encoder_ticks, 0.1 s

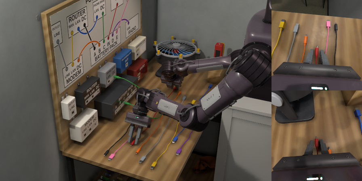R joints 24 25 -31 68 2 -91 107, 542 -379 16, -1 -57 -82, -100 1 0, 23. L joints 35 4 -52 55 15 -100 114, 546 152 16, 1 57 -82, 100 -1 0, 23. Torso joints 810. Base. Camera -55 1396 1085, 37 -78 -50, -91 -42 -1
2320,2335,1697,2823,2072,1012,3265,23,2447,2093,1455,2678,2214,911,3344,23,810,0,0,2048

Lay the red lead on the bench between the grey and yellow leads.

2322,2333,1697,2818,2073,1011,3267,0,2447,2092,1455,2677,2214,912,3344,0,810,0,0,2048
